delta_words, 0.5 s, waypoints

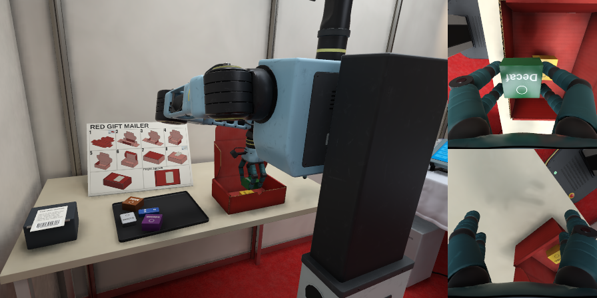R 334 367 992, 0 100 0, -36 0 -93, 112, tips 18 -66 131, 19 66 131, -19 66 131, -19 -66 131. L 117 384 887, 0 100 -2, -41 1 91, 48, tips 19 31 131, 19 -34 131, -19 -33 131, -19 32 131. Base. Camera 1273, 1 28 96, 100 -4 0

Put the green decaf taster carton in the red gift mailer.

R right 0 tipaway 0 close 1t500500500i500500500m500499500r500500500 L right 64 down 42 away 82 tipaway 1 close 15t500487497i500520496m500520496r500480495 B500500500
